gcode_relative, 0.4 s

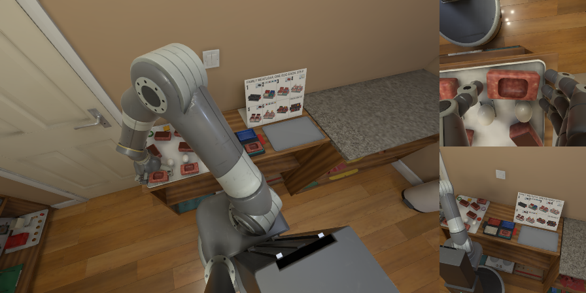R 407 332 46, 0 0 -100, 23 97 0, 107, tips 0 -66 176, 30 64 179, 0 64 178, -30 64 178. Base. Camera 6 133 789, 51 -19 -84, -34 -94 0

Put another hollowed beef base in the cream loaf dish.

G91 G1 X-0.1 Y-0.3 Z-2.1 A0.0 B0.0 C0.0 S99.4
M100 (thumb) 0.0 5.1 0.1
M100 (index) 0.0 -2.6 0.0
M100 (middle) 0.0 -3.2 0.1
M100 (ring) 0.0 -4.5 0.1
